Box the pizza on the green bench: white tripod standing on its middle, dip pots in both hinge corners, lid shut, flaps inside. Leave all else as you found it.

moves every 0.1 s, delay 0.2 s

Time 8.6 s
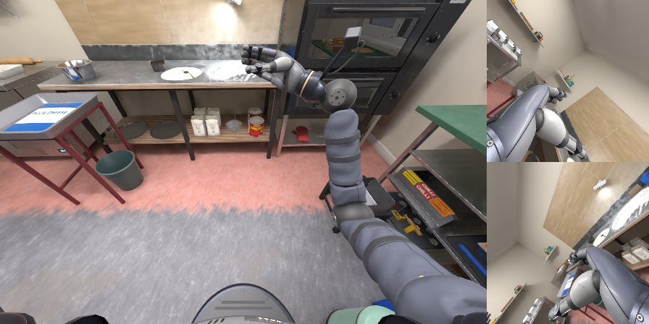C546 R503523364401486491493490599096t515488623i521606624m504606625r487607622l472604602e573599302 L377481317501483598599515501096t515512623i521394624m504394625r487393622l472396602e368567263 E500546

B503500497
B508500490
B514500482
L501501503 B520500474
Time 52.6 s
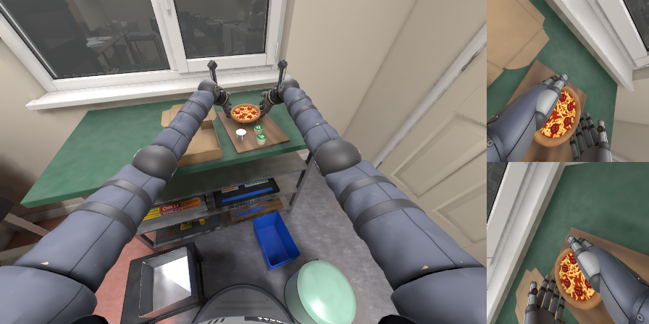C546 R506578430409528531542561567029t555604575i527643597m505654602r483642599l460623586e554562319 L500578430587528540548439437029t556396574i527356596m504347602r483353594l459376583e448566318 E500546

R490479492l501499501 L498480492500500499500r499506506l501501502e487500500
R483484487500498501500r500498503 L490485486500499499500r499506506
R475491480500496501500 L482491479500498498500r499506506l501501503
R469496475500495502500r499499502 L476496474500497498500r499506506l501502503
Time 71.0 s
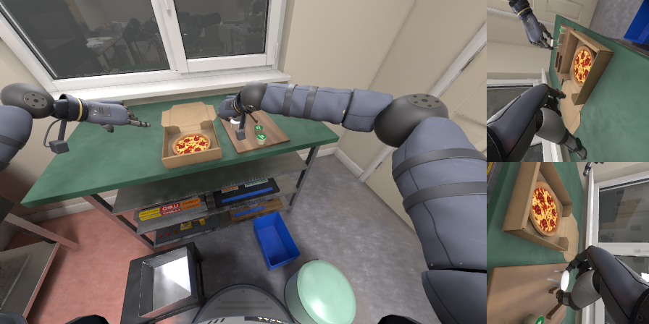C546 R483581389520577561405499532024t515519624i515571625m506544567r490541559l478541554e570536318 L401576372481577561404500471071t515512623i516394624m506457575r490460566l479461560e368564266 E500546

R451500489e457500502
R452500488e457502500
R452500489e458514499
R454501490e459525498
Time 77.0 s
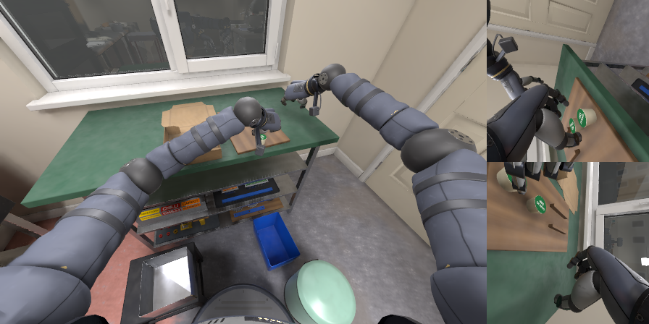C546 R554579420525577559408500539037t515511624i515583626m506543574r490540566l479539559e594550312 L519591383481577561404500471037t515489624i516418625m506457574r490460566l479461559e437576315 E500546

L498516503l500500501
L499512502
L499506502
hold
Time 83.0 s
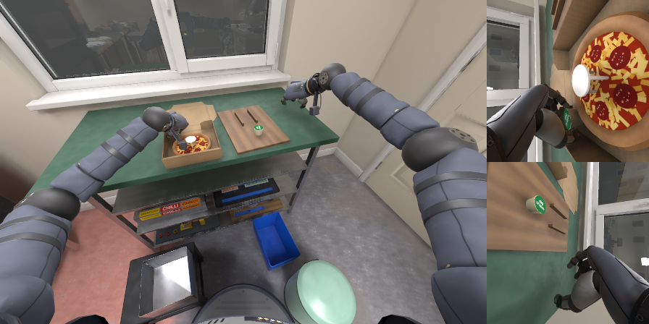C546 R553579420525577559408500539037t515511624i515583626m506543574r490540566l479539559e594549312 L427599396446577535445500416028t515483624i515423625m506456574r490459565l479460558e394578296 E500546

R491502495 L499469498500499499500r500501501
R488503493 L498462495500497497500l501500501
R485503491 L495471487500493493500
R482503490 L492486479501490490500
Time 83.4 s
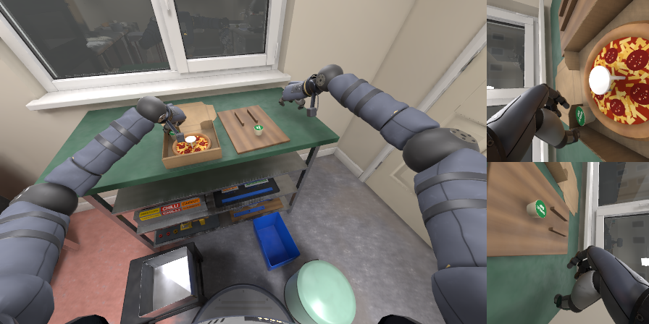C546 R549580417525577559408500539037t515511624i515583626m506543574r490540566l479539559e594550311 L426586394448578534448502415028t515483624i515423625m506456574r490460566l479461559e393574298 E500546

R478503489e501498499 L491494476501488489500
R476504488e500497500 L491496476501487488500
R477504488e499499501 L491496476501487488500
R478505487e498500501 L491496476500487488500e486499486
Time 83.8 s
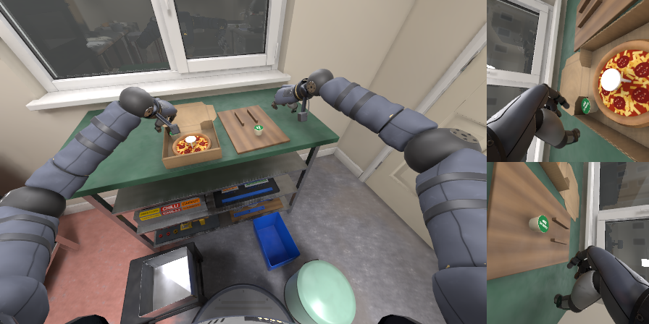C546 R541581413525577559408500539037t515511624i515583626m506543574r490540566l479539559e595549311 L423583385455585528463511408028t515483624i515423625m506456574r490460566l479461560e389575293 E500546

R477505487e497499501 L491496477500488488500e487499486
R476504487 L491495477501488489500
R477505488 L490496476501488489500
R478505488 L490496475500487488500
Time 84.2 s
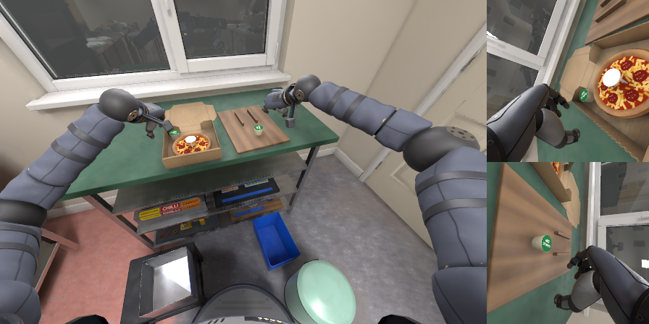C546 R529584407526577559408500539037t515511624i515583626m506543574r490540566l479539559e593549312 L419582373468592521486518403028t515483624i515423625m506456574r490460566l479461560e383575286 E500546

R480504489 L491496476500487488500
R481503490 L491496476501488489500
R484503491 L491496476501488489500
R486503492 L491496477500488489500
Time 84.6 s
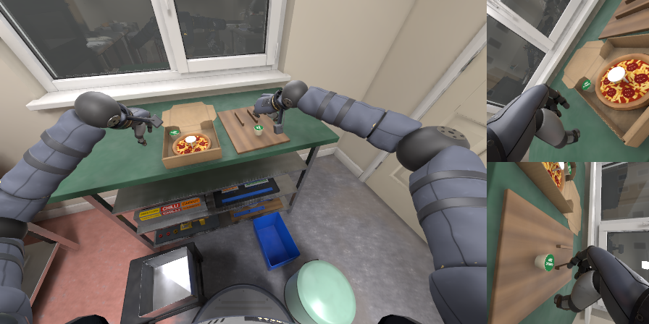C546 R522585403526577559408500539037t515511624i515583626m506543574r490540566l479539559e591550313 L416580363480596518506519402028t515483624i515423625m506456574r490460566l479461560e377575278 E500546

R489502494 L492497479500490490500
R491502495 L493498483500491492500
R493502496 L495498487500493494500
R495501497 L497498492500496496500
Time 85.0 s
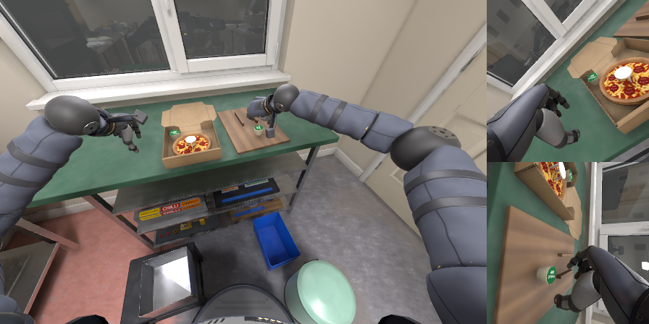C546 R516586400525577559408500539037t515511624i515583626m506543574r490540566l479539559e589550314 L413579353493598517526518405028t515483624i515423625m506456574r490460566l479461560e373574271 E500546

L499499496
R500500500 L500500499
L500500500500500500500
hold
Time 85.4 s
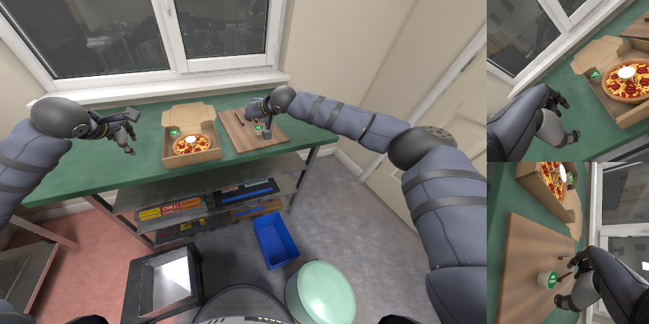C546 R515587399525577559408500539037t515511624i515583626m506543574r490540566l479539559e588550314 L412579352495598517528517406028t515483624i515423625m506456574r490460566l479461560e372574269 E500546

R500501500t500502500i501499500
R501506501t500501500
R501513503
R502518504
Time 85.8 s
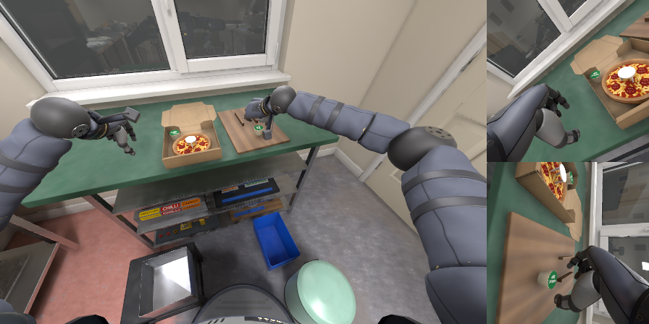C546 R515588399525577559408500539036t515512624i515582626m506543574r490540566l479539559e588551314 L412579352495598517528517406028t515483624i515423625m506456574r490460566l479461560e372574269 E500546

R502519504e499508500
R502516503e499506500
R501512502e499506500
R500507501e499504500
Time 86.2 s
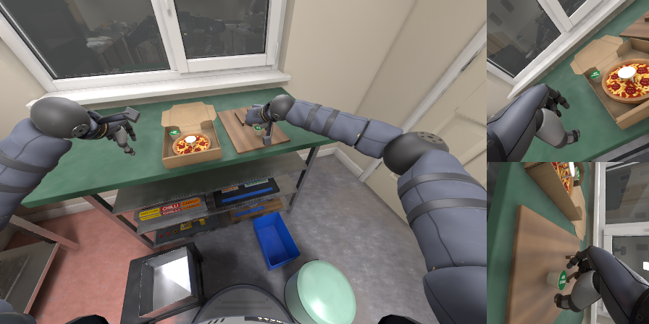C546 R516596401526577559408500539036t515512624i516582626m506543574r490540566l479539559e588555314 L412579352495599517528517406028t515483624i515423625m506456574r490460566l479461560e372574269 E500546

Re500500500
hold
Rt500504500i500496500
Rt500512500i500488500
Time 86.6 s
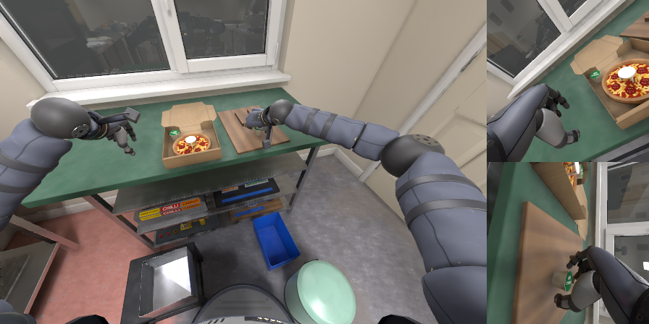C546 R516597401525577559408500539036t515512624i516582626m506543574r490540566l479539559e588555314 L412579352495598517528517406028t515483624i515423625m506456574r490460566l479461560e372574269 E500546

hold
Rt500503500i500499499
Rt500503500i500495499m500500499r500500499l500500499
Rt500504499i500494499m500500497r500500497l500500497
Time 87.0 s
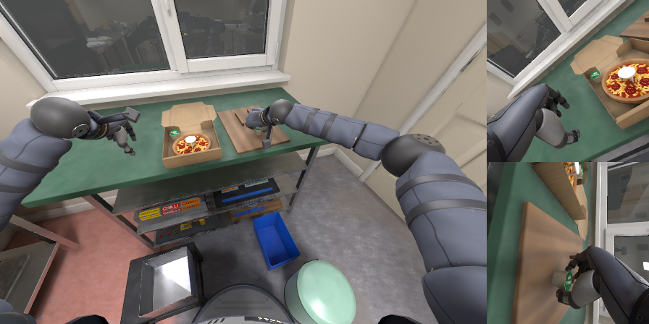C546 R516597401525577559408500539022t515521624i516573626m506543574r490540566l479539559e588555314 L412579352495598517528517406028t515483624i515423625m506456574r490460566l479461560e372574269 E500546

hold
Rt500505499i500495499m500500497r500500497
Rm500500497r500500497l501501498
Rm500500497l501501498
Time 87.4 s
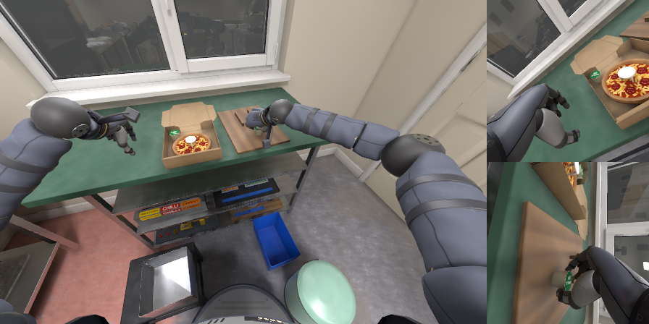C546 R516597401525577559408500539021t515521624i515571625m506543571r490540563l479540557e588555314 L412579352495598517528517406028t515483624i515423625m506456574r490460566l479461560e372574269 E500546

Rt500505499m500500497r500501498l500501498
R501498500
R501491500
R500482500m500501499r499501498l500500499
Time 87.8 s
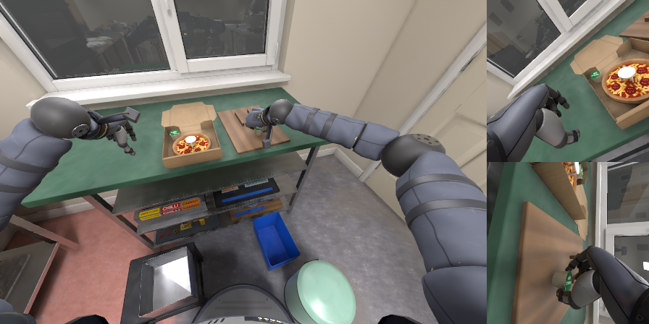C546 R516597401525577559408500539020t515522624i515571625m506544567r491541560l479541554e588555314 L412579352495598517528517406028t515483624i515423625m506456574r490460566l479461560e372574269 E500546

R496471499
R490465500
R473474501
R458490503 L500500500
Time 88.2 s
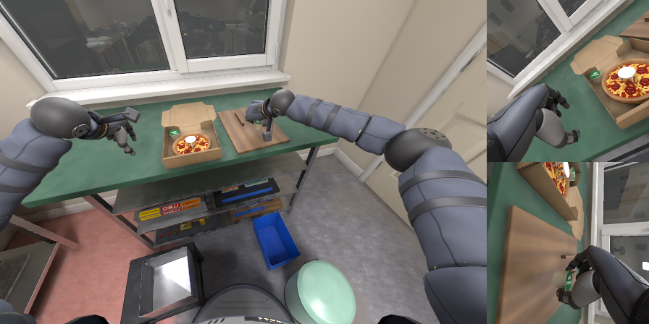C546 R513584402525577559408500540021t515522624i515571625m506544566r490542559l478541553e586550315 L412578352495598517528517406028t515483624i515423625m506456574r490460566l479461560e372574269 E500546

R450498504501500500500e457495512
R449499504
R450499503
R451499502
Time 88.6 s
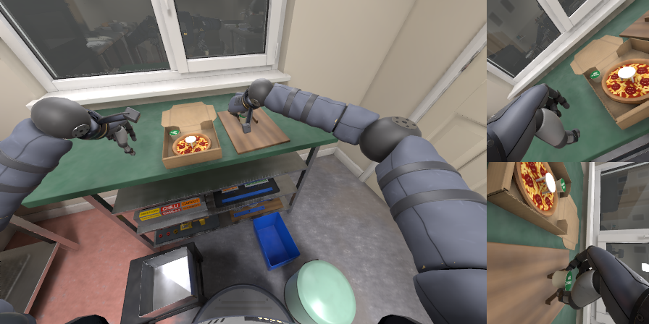C546 R491583403525577559408500539021t515522624i515571625m506544566r490542559l478541553e569548320 L412579352495598517528517406028t515483624i515423625m506456574r490460566l479461560e372574269 E500546

R451500503
R451500503
R452500503
R457501503
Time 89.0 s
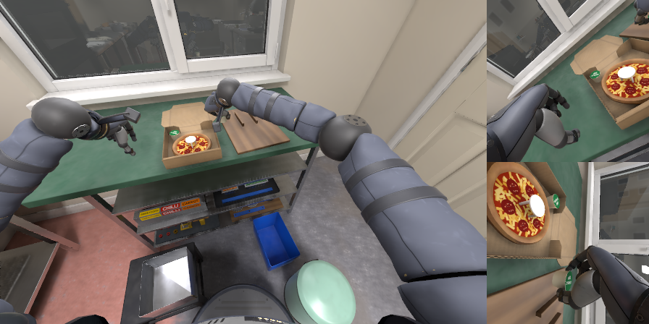C546 R472583404526577559408500540021t515522624i515571625m506544566r490542559l478541553e546548320 L412579352495598517528517406028t515483624i515423625m506456574r490460566l479461560e372574269 E500546

R469509502
R482518501
R493524501
R498525501
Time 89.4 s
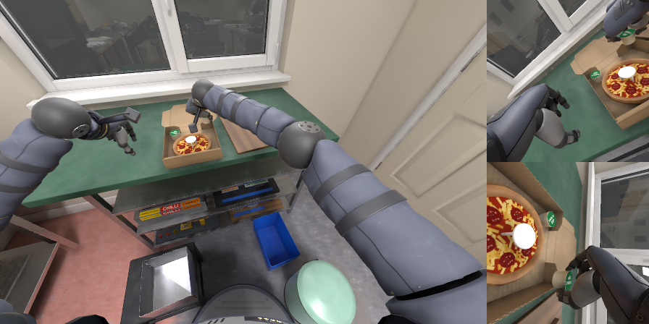C546 R458589405526576559408500540021t515522624i515571625m506544566r490542559l478541553e527550315 L412579352495598517528517406028t515483624i515423625m506456574r490460566l479461560e372574269 E500546

R500522501
R500516500
R500511499
R501508500t499503500
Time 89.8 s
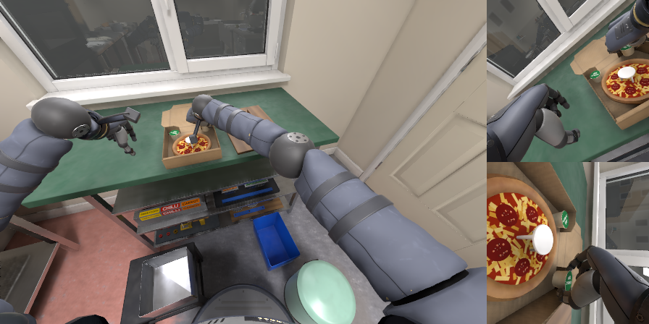C546 R457597405525576559408500539021t515522624i515571625m506544566r490542559l478541553e526555314 L412579352495598517528517406028t515483624i515423625m506456574r490460566l479461560e372574269 E500546

R501505500t499501500i500499500
R500502500t500499500i500501500
Rt501498500i500503500
Rt501497500i500503500
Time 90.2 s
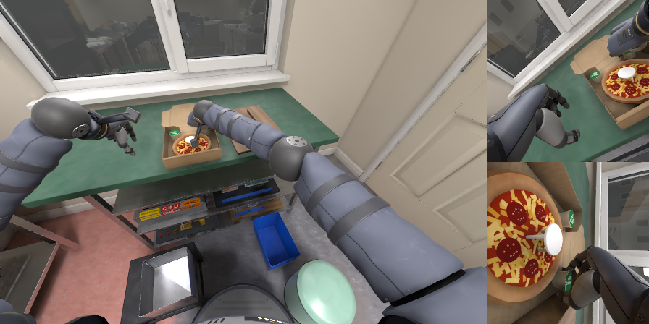C546 R457599405525576560408500539023t515520624i515572625m506544566r490542559l478541553e526557314 L412579352495598517528517406028t515483624i515423625m506456574r490460566l479461560e372574269 E500546

hold
Ri500502500m500500502r500500502l500500501
Ri500502500m500499505r500500503l500499504
Ri500502500m500500505r500500504
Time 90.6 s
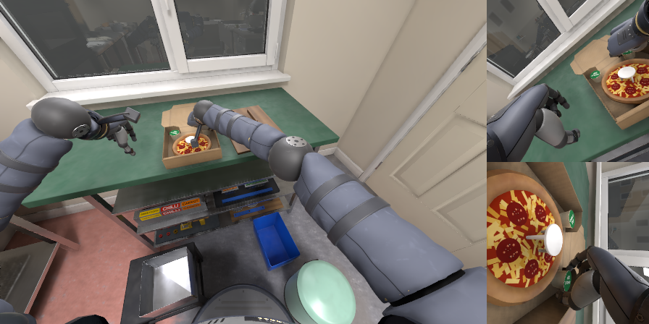C546 R457599405525576559408500539026t515518624i515575625m506544567r490541560l478541554e525557314 L412579352495598517528517406028t515483624i515423625m506456574r490460566l479461560e372574269 E500546

Rm500499505l501499503
Rt499499500r500500502l501499503
Rm500500503r500500502l501500502
hold
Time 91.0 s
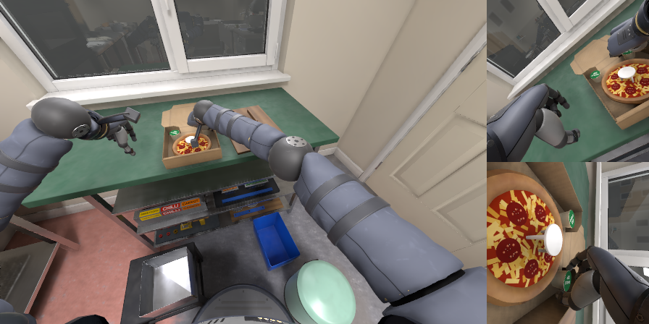C546 R457599405525576559408500539027t515518624i515576625m506543573r490541563l479539558e525557314 L412579352495598517528517406028t515483624i515423625m506456574r490460566l479461560e372574269 E500546

R500498500r500500502l500500501 Lt500496500i500504500
R500490500r500499501e501491501 Lt500495500i500505500
R500481499500501501500t500496500i500505500r500499501 Li500505500
R503469499499502501500t500487500i500513500 Lt500496500i500504500
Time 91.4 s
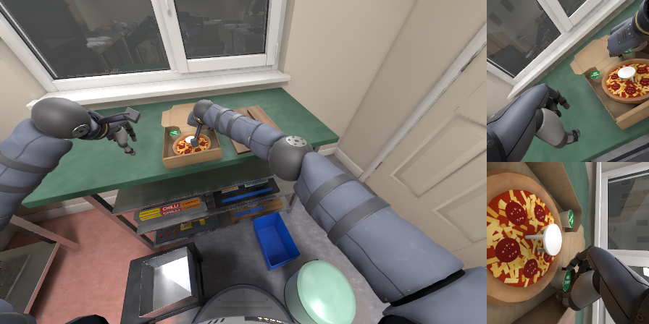C546 R457597405525576560408500539028t515517624i515576625m506544574r490541565l478539560e526555314 L412579352495598517528517406024t515480624i515426625m506456574r490460566l479461560e372574269 E500546

R505463498497504502500t500480500i500520500 Lt500498500
R509474497495509505500t500476499i500520500 Lt500495499i500506499m500500497r500500497l500500498
R512490495493512508500t501482498i501513499 L501500500t500499500i500502500m500500501r501500500l500501500
R515498495492514508500i501509498 L506501501t500495499i501506499m500500499r500500499l500500499
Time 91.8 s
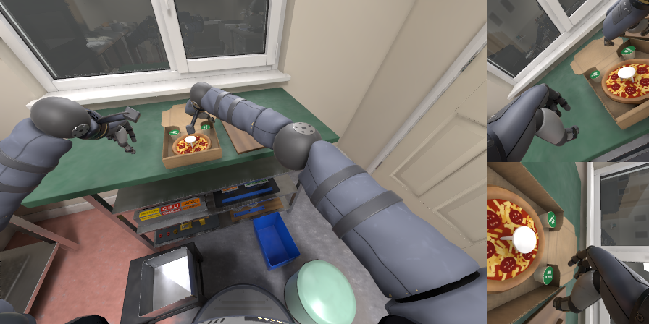C546 R460585404526580554411498546058t515498624i515597625m506544574r490540566l478539560e528548315 L412578352495598517528517406018t515476624i515431625m506456573r490460566l479461559e372574269 E500546

R515499496492514508500 L513502502501500500500t500501500i500498500m500500502r500500501l500500501
R515499495492514508500t500499500 L522503503503500501500
R515498494492514508500 L530504503504500501500r500500501
R515498495492514508500 L537506504504500501500t500501501
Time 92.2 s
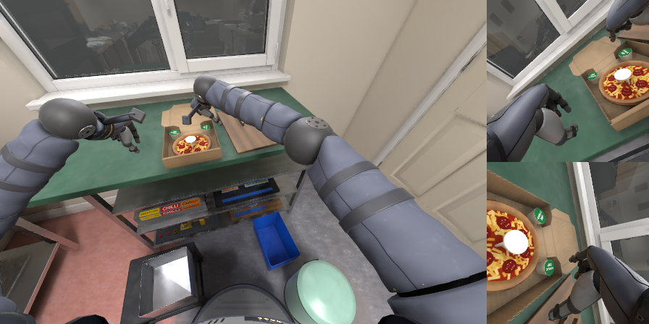C546 R467584401525590537426494567070t515488623i516602625m506544574r490540566l478539560e534547317 L419580353494598519528520406016t515475624i515431625m506457574r490460566l478461559e375576273 E500546

R516499496492514508500 L540506505504500502500
R515499495492513508500e513496503 L541506506504500502500e524511527
R515499495492514508500 L541506505505500501500e525509525
R515498495493514508500 L538506504505500501500e525509522
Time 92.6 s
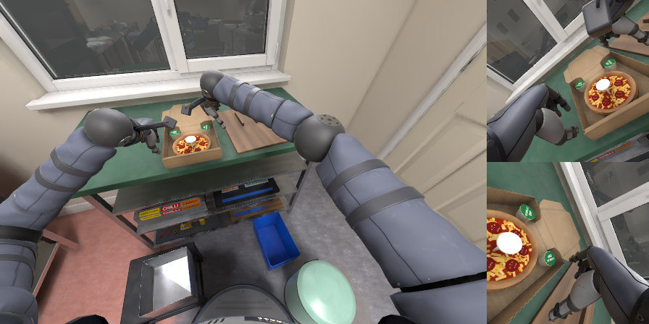C546 R472584399520595523440494580070t515488623i516602625m506544574r490540566l478539560e540546319 L434582355492597525528526407017t515476625i515430625m506456574r490460566l478461560e384582284 E500546

R515499494493513508500e515496503 L535505504504500501500
R514500495493512507500e513493502 L530505504503500501500
R511499496494510506500e508495502 L524504503503500501500
R508499497496507504500e505498502 L516503502
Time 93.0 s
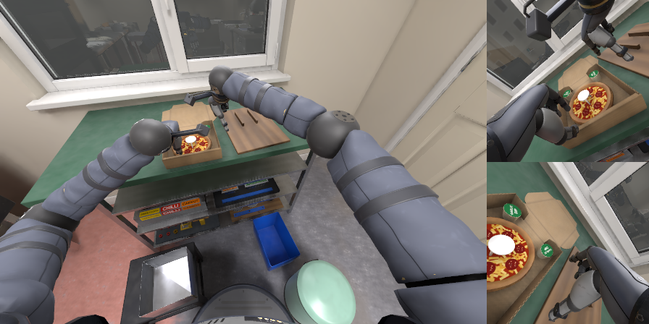C546 R478584396512599509458497591070t515488623i516602625m506544574r490540566l478539560e546545320 L450585357491595531528532409017t515476625i515430625m506456574r490460566l478461560e395585293 E500546

R505499498497505503500 L510502501501500500500
L505501501
hold
hold
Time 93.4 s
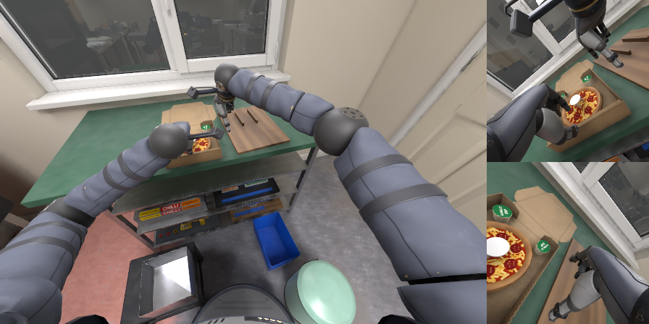C546 R481584395507600503465500594070t515488623i516602625m506544574r490540566l478539560e548544320 L455585358490594533527534410017t515476625i515430625m506456574r490460566l478461560e399586296 E500546

hold
R501500500
R503500500 L502500500 B500500502
R504500500500501500500 L503500500500501500500 B500500504
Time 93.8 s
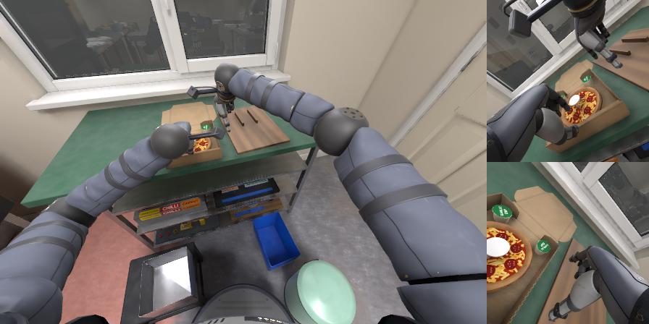C546 R481584395508600503465500594070t515488623i516602625m506544574r490540566l478539560e548544320 L455585358490594533527534410017t515476625i515430625m506456574r490460566l478461560e399586296 E500546

R504500500 L504499501 B500500507
R505500500 L504499501500501500500 B500500510
R507500501500501500500 L505500502500501500500 B500500513
R510500501500502500500 L508500502500502500500 B500500515
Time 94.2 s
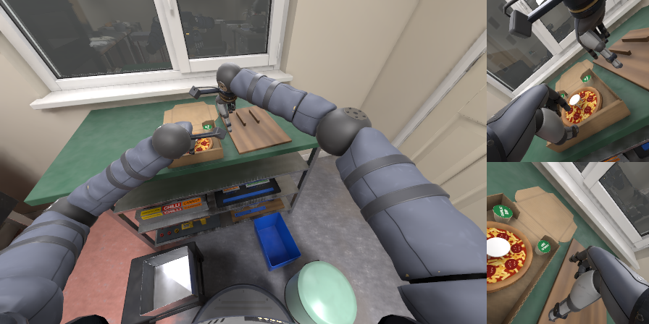C546 R483584395508600503466500594070t515488623i516602625m506544574r490540566l478539560e551544320 L457585359491594533526534410017t515476625i515430625m506456574r490460566l478461560e401586297 E500546

R514499501500502500500 L511500503500502500500 B500500517
R517499501500503500500 L514500504500503500500 B500500519
R520500502500504500500 L516500504500503500500 B500500520
R521500501500503500500 L517500504500504500500 B500500521
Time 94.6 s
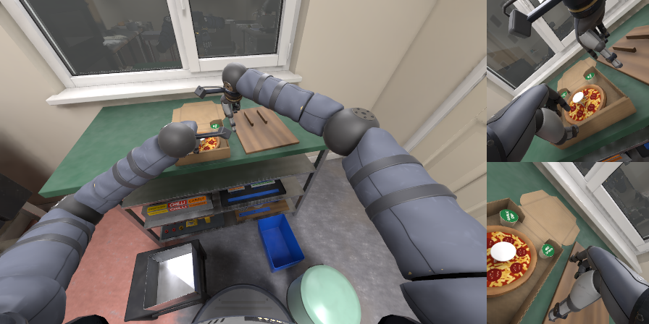C546 R489584396508600503470500595070t515488623i516602625m506544574r490540566l478539560e556544320 L462585360492594533523534409017t515476625i515430625m506456574r490460566l478461560e404587299 E500546

R524500500500503500500 L518500505500504500500 B500500522
R525500500500504500500 L520499505500504500500 B500500523
R526500500500505500500e519497499 L521499504500504500500 B500500523
R527500500500505500500e520495498 L521500504500504500500 B500500523
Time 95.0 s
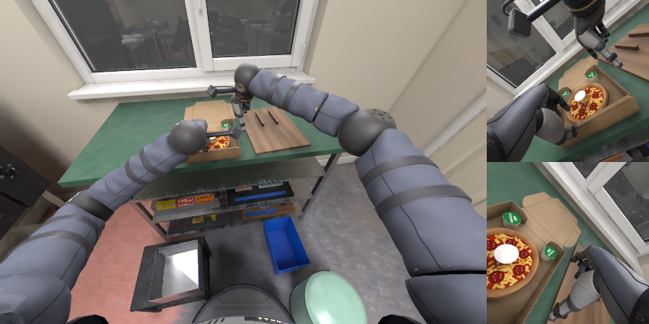C546 R500584396508600503475499597070t515488623i516602625m506544574r490540566l478539560e564545320 L470585362494594533517534407017t515476625i515430625m506456574r490460566l478461560e410587303 E500546

R527499499500504500500e521498497 L522500503500505499500e512498507 B500500522
R527500499499504500500 L522500503501505499500e511497506 B500500521
R526500498499504500500 L522500503501504500500 B500500520
R525500498500504500500 L521500503500504500500 B500500519
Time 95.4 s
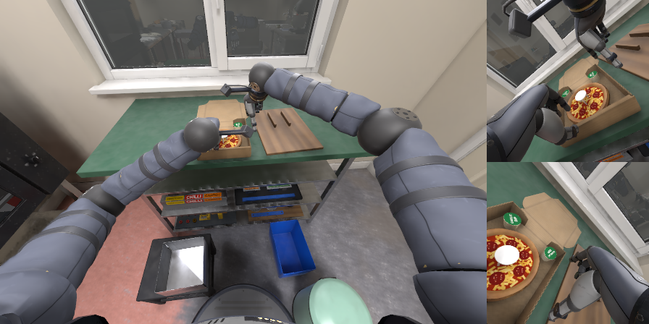C546 R510583396508600502481500598070t515488623i516602625m506544574r490540566l478539560e573544319 L479585364496594534512534407017t515476625i515430625m506456574r490460566l478461560e414586305 E500546

R524500498500504500500 L519500502500504500500 B500500518
R522500497500504500500 L518500501500504500500 B500500516
R520500497500503499500 L516500501500503500500 B500500513
R519500498500503499500 L516499501500503500500 B500500511
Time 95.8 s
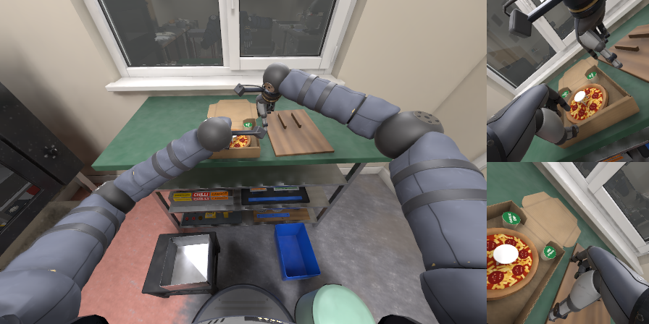C546 R521584395508600501487500599070t515488623i516602625m506544574r490540566l478539560e581544317 L487585365498594534506534406017t515476625i515430625m506456574r490460566l478461560e420586307 E500546

R517500498500503500500 L514499501500503500500 B500500508
R514500498 L511500500 B500500506
R510499498500502500500 L508500500500502500500
R508499498 L506500500
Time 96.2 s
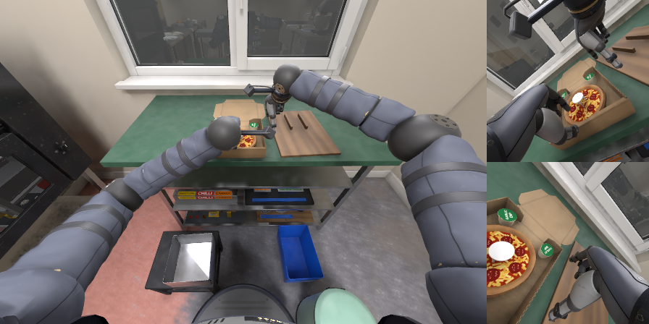C546 R528584394508600501491499600070t515488623i516602625m506544574r490540566l478539560e586545315 L494585365499594534502534406017t515476625i515430625m506456574r490460566l478461560e425586309 E500546

R506499499500501500500 L505500500500501500500
R505500499 L504500500
hold
hold
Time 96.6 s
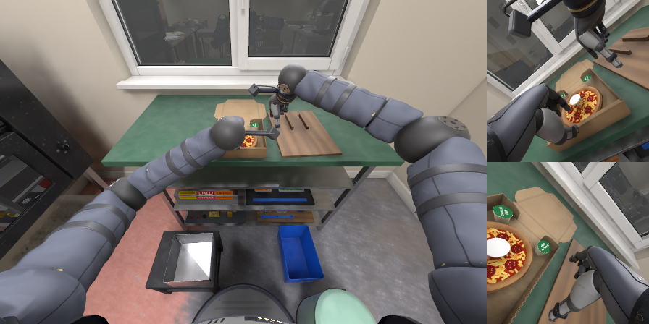C546 R531584393508600501493499600070t515488623i516602625m506544574r490540566l478539560e589545314 L496585366500594534501534406017t515476625i515430625m506456574r490460566l478461560e426585309 E500546

hold
hold
hold
hold
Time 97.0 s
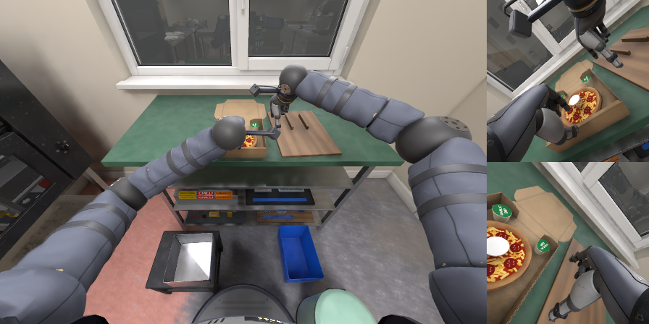C546 R531584393508600501493500600070t515488623i516602625m506544574r490540566l478539560e589545314 L496585366500594534501534406017t515476625i515430625m506456574r490460566l478461560e426585309 E500546

hold
hold
hold
hold
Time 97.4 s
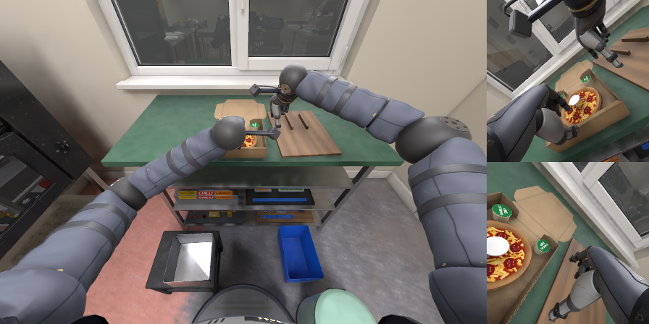C546 R531584393508600501493500600070t515488623i516602625m506544574r490540566l478539560e589545314 L496585366500594534501534406017t515476625i515430625m506456574r490460566l478461560e426585309 E500546

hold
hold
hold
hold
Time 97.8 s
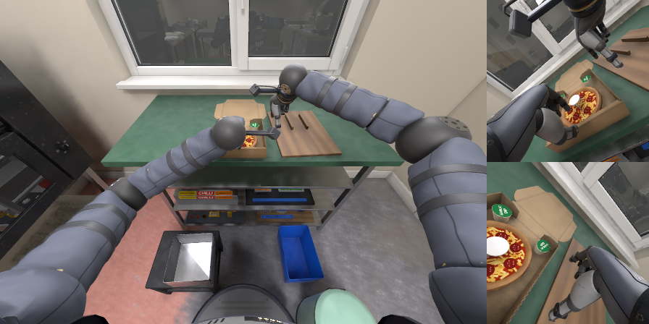C546 R531584393508600501493499600070t515488623i516602625m506544574r490540566l478539560e589545314 L496585366500594534501534406017t515476625i515430625m506456574r490460566l478461560e426585309 E500546

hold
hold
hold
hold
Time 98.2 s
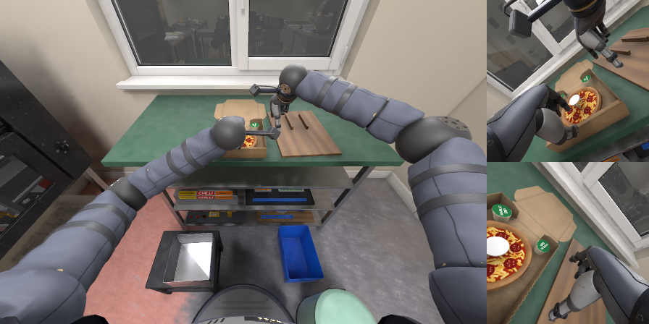C546 R531584393508600501493499600070t515488623i516602625m506544574r490540566l478539560e589545314 L496585366500594534501534406017t515476625i515430625m506456574r490460566l478461560e426585309 E500546

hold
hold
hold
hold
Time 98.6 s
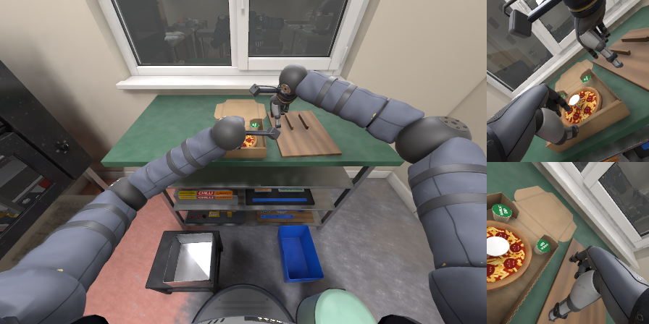C546 R531584393508600501493499600070t515488623i516602625m506544574r490540566l478539560e589545314 L496585366500594534501534406017t515476625i515430625m506456574r490460566l478461560e426585309 E500546

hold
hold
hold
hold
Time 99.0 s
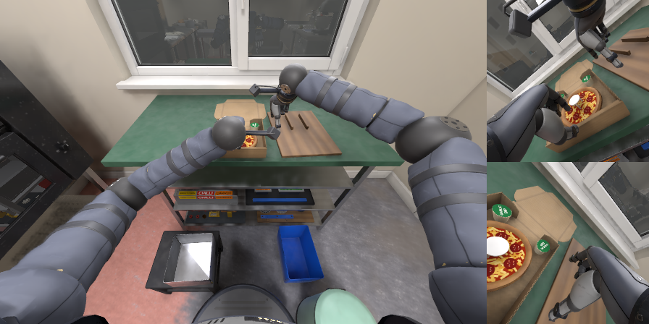C546 R531584393508600501493499600070t515488623i516602625m506544574r490540566l478539560e589545314 L496585366500594534501534406017t515476625i515430625m506456574r490460566l478461560e426585309 E500546

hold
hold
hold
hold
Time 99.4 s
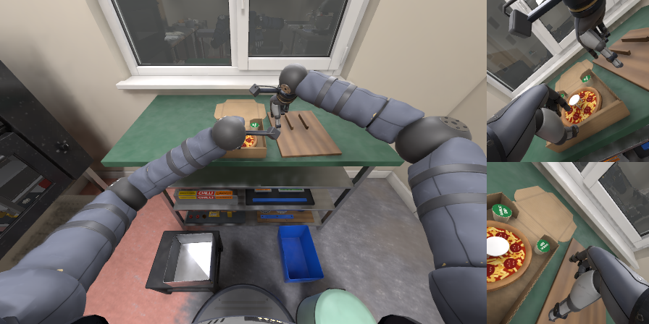C546 R531584393508600501493499600070t515488623i516602625m506544574r490540566l478539560e589545314 L496585366500594534501534406017t515476625i515430625m506456574r490460566l478461560e426585309 E500546

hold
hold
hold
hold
